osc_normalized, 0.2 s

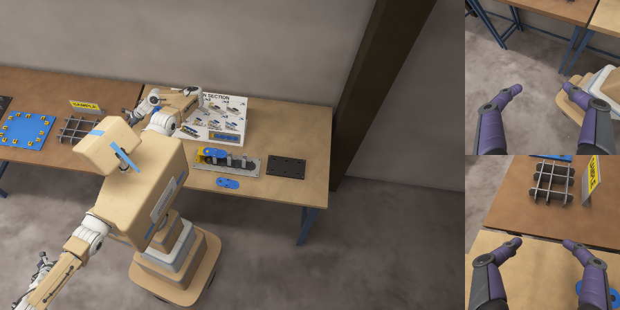R 395 -388 153, 60 25 -76, 39 -92 1, 68, tips 0 -43 145, 0 42 146. L 279 362 190, 48 -50 -72, -72 -70 0, 68, tips 0 43 146, 0 -42 147. Base. Camera -652 439 1895, 22 -45 -87, -91 -42 -1

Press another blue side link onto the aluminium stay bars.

[-0.064, -0.119, -0.073, 0.003, 0.003, -0.206, -0.09, 0.000, 0.000, 0.000, 0.000, 0.000, 0.000, -0.002, -0.001, 0.001, 0.000, 0.000, 0.000, -0.09, 0.000, 0.000, 0.000, 0.000, 0.000, 0.000, -0.002, 0.000, -0.001]
